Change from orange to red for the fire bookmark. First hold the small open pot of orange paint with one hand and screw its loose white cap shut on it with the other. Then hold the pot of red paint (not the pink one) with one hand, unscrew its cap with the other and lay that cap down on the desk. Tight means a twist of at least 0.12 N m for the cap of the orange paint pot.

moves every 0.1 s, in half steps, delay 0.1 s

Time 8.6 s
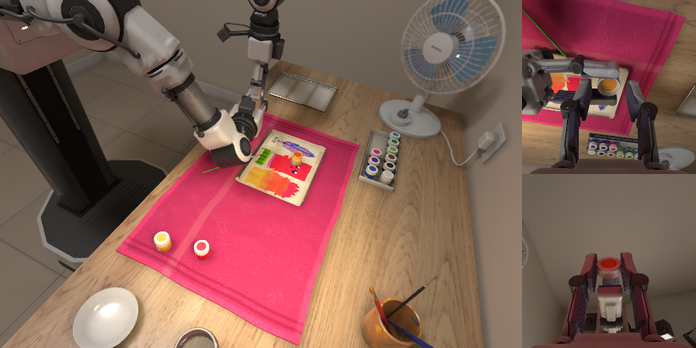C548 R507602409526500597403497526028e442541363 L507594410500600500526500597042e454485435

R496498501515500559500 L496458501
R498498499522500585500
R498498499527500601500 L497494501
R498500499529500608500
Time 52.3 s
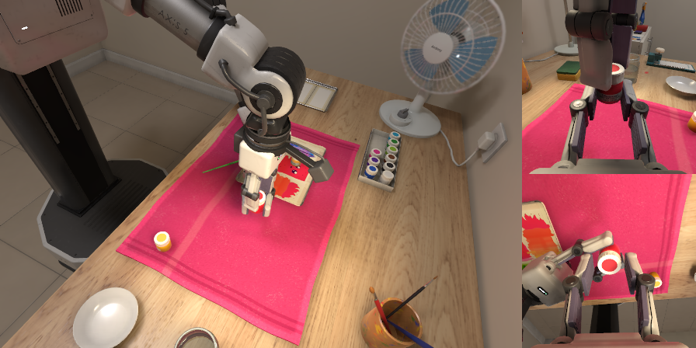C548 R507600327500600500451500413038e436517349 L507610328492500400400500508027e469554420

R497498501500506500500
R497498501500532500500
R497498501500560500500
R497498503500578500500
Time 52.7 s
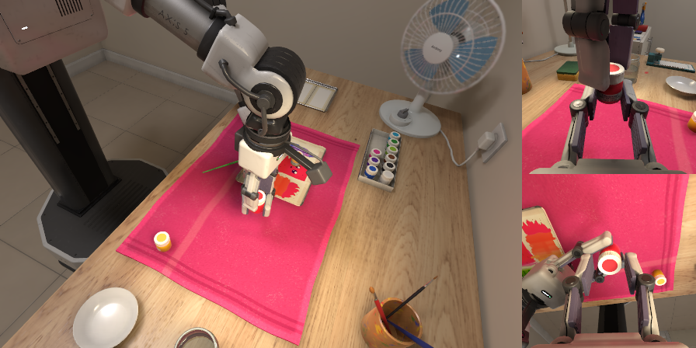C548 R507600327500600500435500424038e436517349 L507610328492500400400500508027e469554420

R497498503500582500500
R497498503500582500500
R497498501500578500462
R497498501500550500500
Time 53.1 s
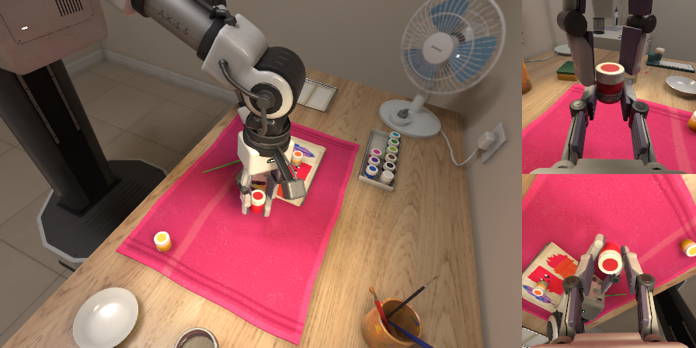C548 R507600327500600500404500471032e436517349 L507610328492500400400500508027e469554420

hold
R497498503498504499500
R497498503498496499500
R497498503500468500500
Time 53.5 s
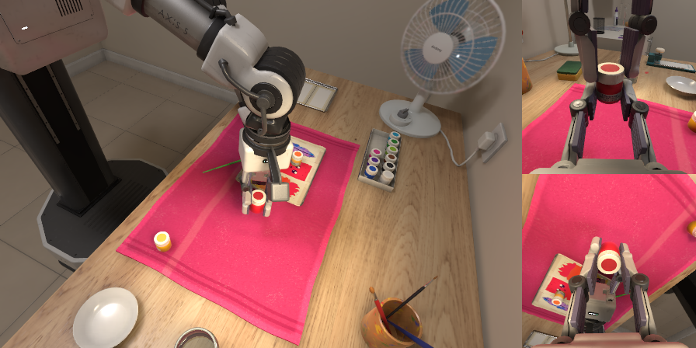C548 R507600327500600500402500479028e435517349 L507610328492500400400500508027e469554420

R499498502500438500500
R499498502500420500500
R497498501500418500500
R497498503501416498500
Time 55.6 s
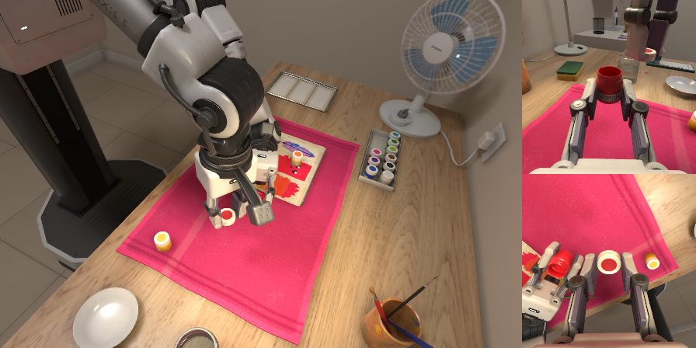C548 R490602312501600500409501460028e427505339 L507610328492500400400500508027e469554420

R423558436499584502500
R425560437500584500500
R424562439498586499500
R431570443497584501500
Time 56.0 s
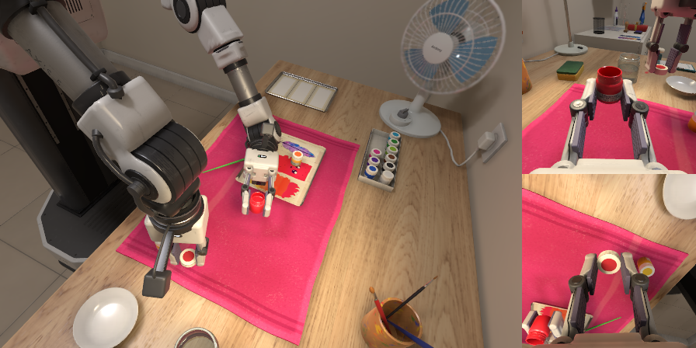C548 R475614299501600501402501517028e422506326 L507610328492500400400500508027e469554420

R441576451499580502500
R459580466499568502500
R478576484497550501500
R491558497497528501500
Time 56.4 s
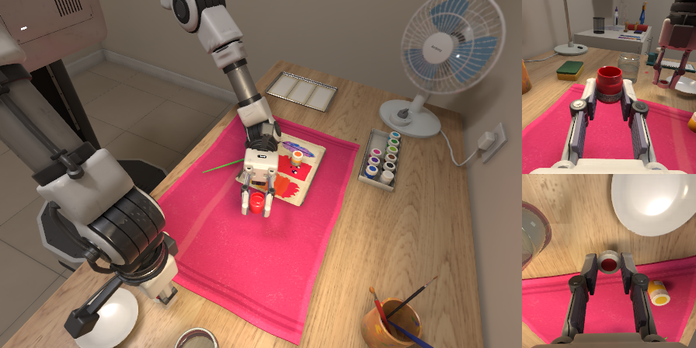C548 R466632291500600500422500562028e421516318 L507610327492500400400500508027e469554420

R497538503
R499516504
R499504502
hold
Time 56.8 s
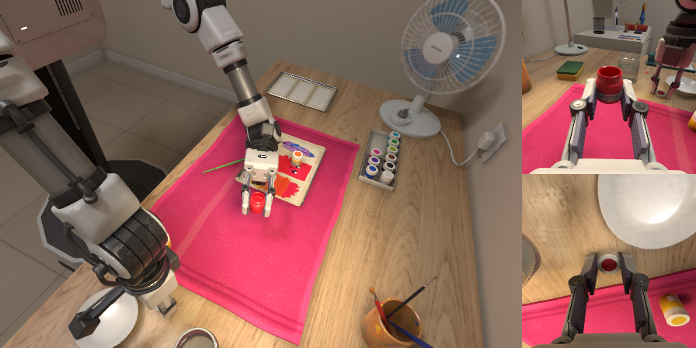C548 R466635291500600500423500564028e422520317 L507610328492500400400500508027e469554420

hold
R499498504500500500520
hold
R499498502
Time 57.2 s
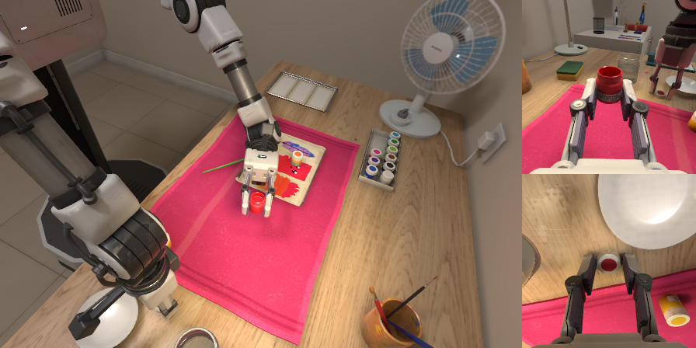C548 R466635291500600500423500564049e422520317 L507610328492500400400500508027e469554420

hold
R497494501
R497476503
R501452504500502500500
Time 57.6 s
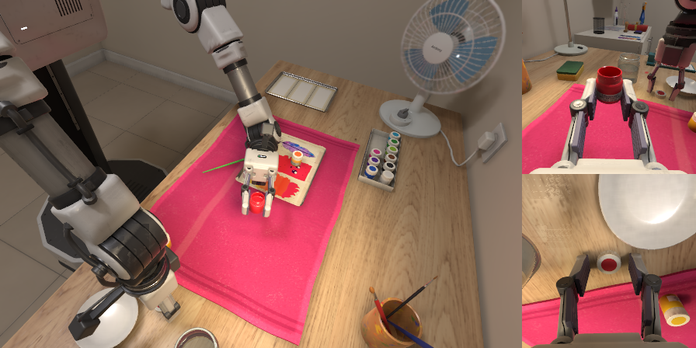C548 R466634291500600500423500564048e421519317 L507610328492500400400500508027e469554420

R514424516500512500500
R528408529500526500500
R549410547500540500500
R564420559500552500500
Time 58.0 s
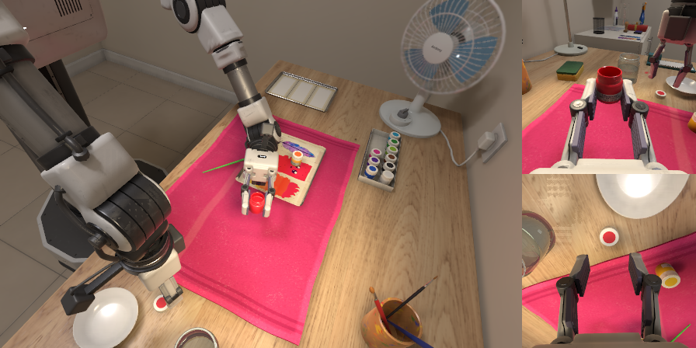C548 R471618296501600500434500575048e421508323 L507610328492500400400500508027e469554420

R572432566500558500500
R575436570500560500500
R575438570502560501500
R576438572503560499500
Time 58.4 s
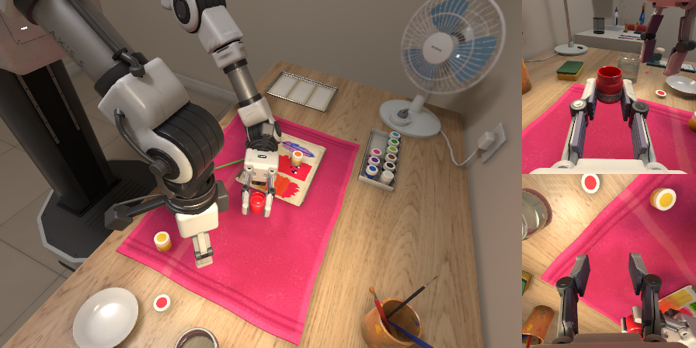C548 R488603311500600500475500597048e427505337 L507610328492500400400500508027e469554420

R578446573501560498500
R580456574501560498500
R572482566503550499500
R559506555503536499500
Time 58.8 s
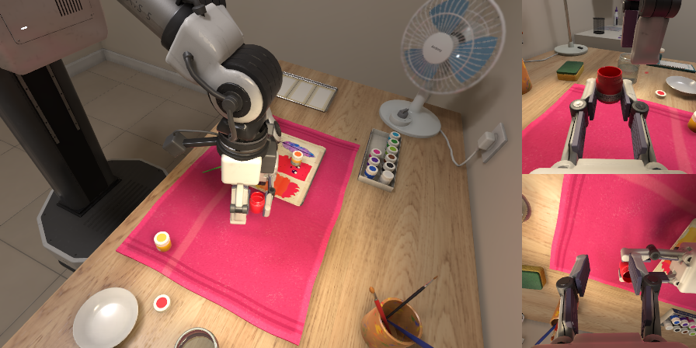C548 R502596323500600500509500600048e433510347 L507610328492500400400500508027e469554420

R535524534501520498500
R514528516501506498460
R499518504501500498460
R496506501500500500460
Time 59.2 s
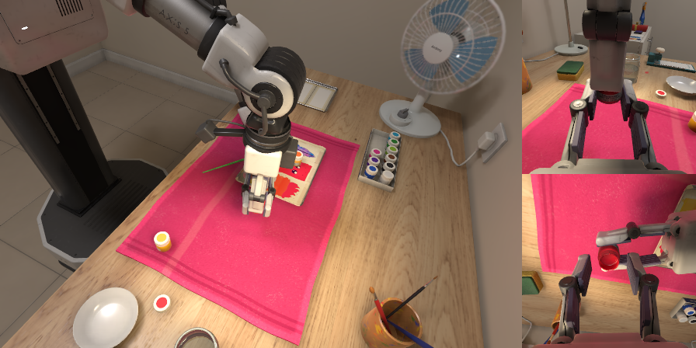C548 R507601327500600500517500599025e436517349 L507610328492500400400500508027e469554420

R496500501500500500475
R497500501
hold
hold
L497496503500500500533
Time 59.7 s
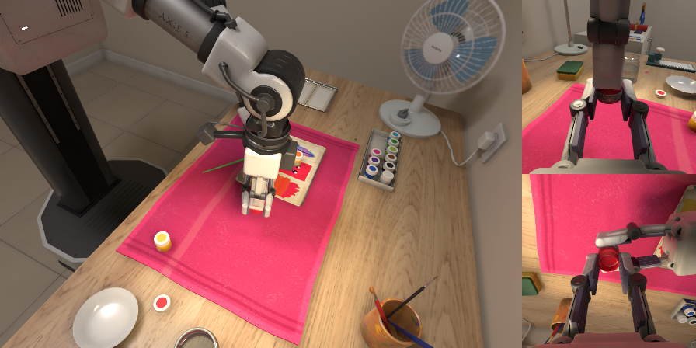C548 R507601327500600500517500599024e436517349 L507610328492500400400500508027e469554420

hold
hold
hold
R497494503
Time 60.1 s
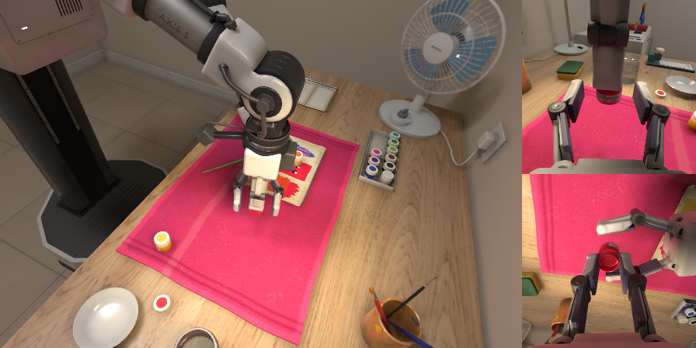C548 R507601327500600500517500599024e436518349 L507610328492500400400500508060e469554420

R497478503
R492460499 L498496506
R475454493 L500494519
R453462483 L500490536500500500536
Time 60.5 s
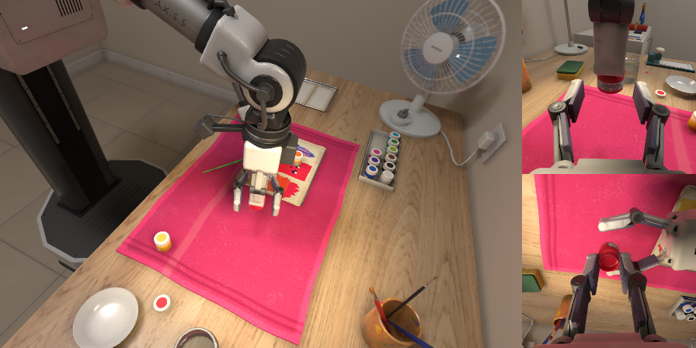C548 R504595326501600500517500599024e434512349 L507610330492500400400500508060e470553420

R433494474 L502488554
R422528469 L503486563
R420562469 L504486565
R426582469 L505486563
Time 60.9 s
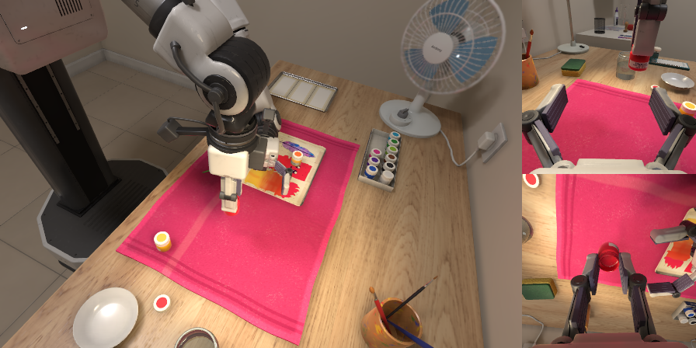C548 R491600320501600500517500599024e428502345 L508608340492500400400500508096e473545424

R437598475 L503490556
R451600482 L501490543
R468592488 L501494526
R484574496
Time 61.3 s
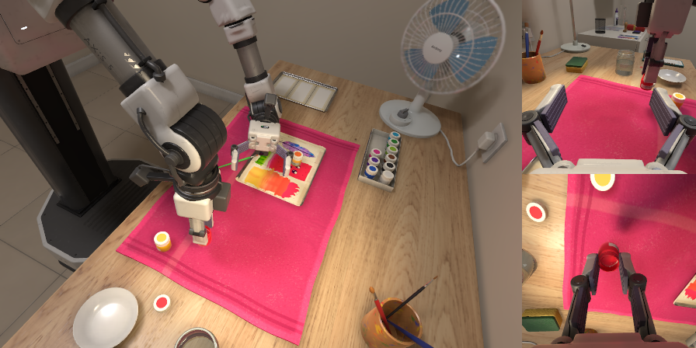C548 R481620316500600500517500599024e429509339 L509606349492500400400500508096e476540428

R494554500
R497534501
R497516501
hold
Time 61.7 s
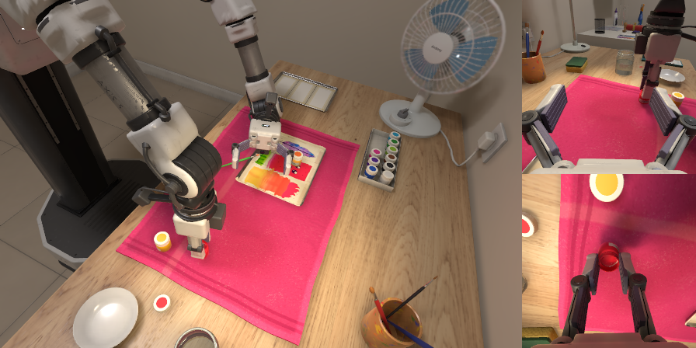C548 R481628316500600500517500599024e431515337 L509606349492500400400500508096e476540428

hold
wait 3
R499496502
R502496501
hold
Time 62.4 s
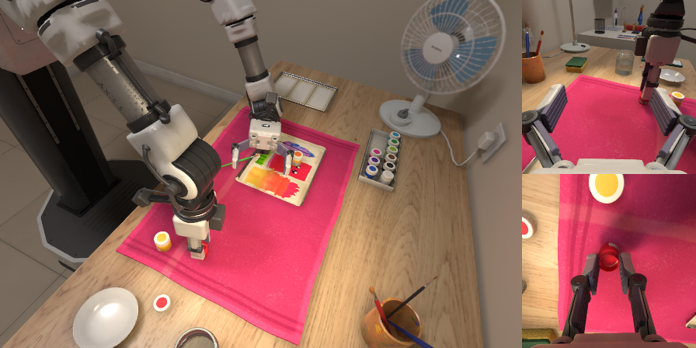C548 R481628316500600500517500599024e431515337 L509606349492500400400500508096e476540428

hold
R497498501
hold
R497498501500500500523
hold
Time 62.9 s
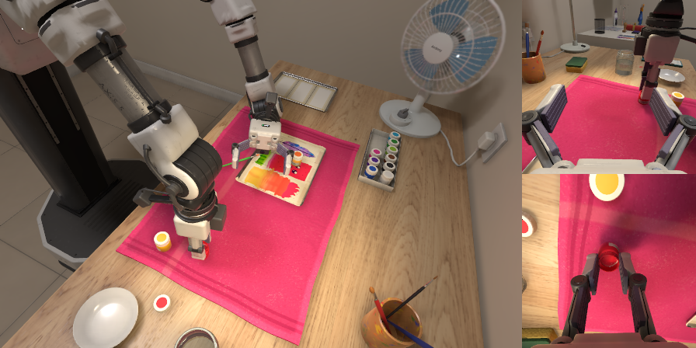C548 R481628316500600500517500599024e431515337 L509606349492500400400500508096e476540428

hold
hold
R497494501
R497476501
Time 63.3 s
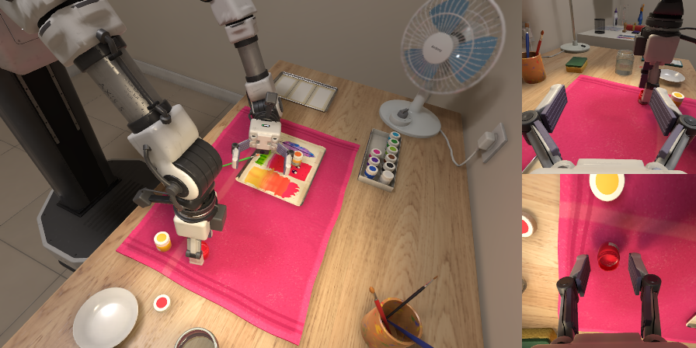C548 R481628316500600500517500599048e431515337 L509606349492500400400500508096e476540428

R495454502
R484428509
R469410514500500500540
R456406520500500500540
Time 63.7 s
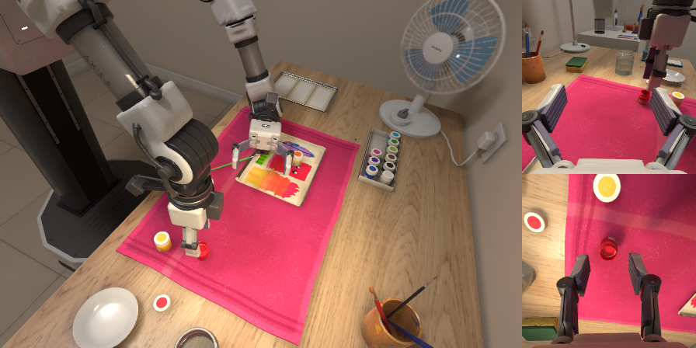C548 R478616317500600500517500599048e427504339 L509606349492500400400499508096e476540428

R449412522500500500540
R457430518499500502535
R467452514
R482476508
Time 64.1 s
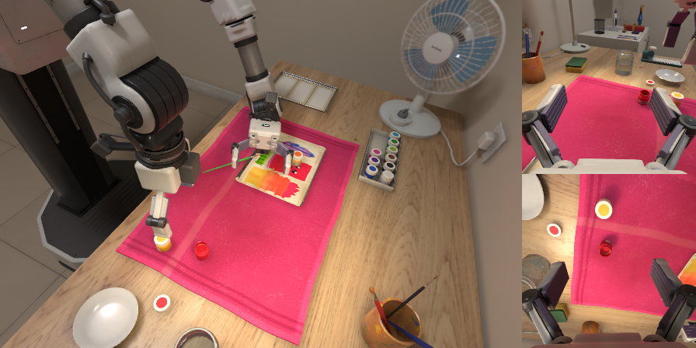C548 R470601320501600499517501599096e420490343 L509606349492500400400500508096e476540428

R492492504502500501500
L497498501
R497498501
hold
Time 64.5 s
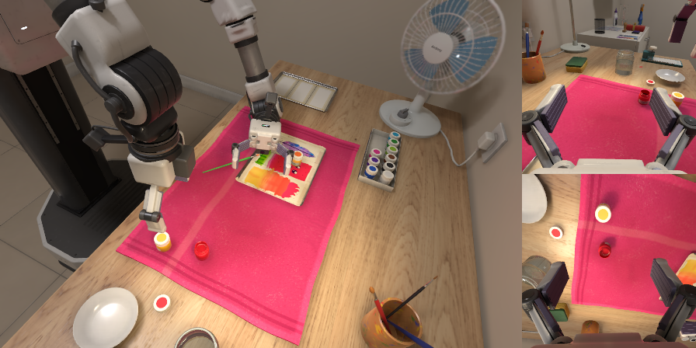C548 R469601320500600500517500599096e419489343 L509606349492500400400500508096e476540428

hold
hold
hold
hold
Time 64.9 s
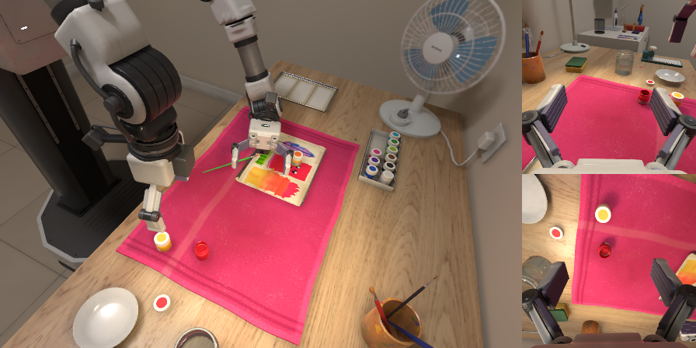C548 R469601320500600500517500599096e419489343 L509606349492500400400500508096e476540428

hold
hold
hold
hold
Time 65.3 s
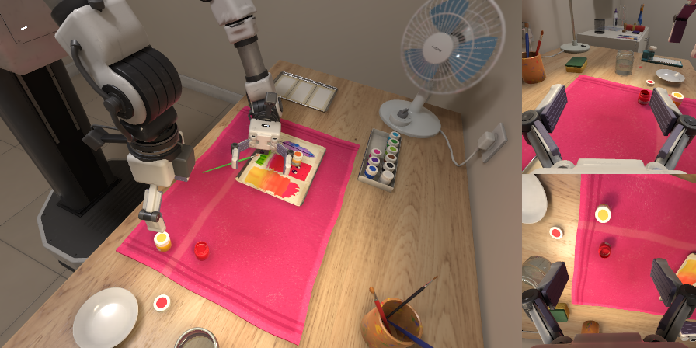C548 R469601320500600500517500599096e419489343 L509606349492500400400500508096e476540428

done
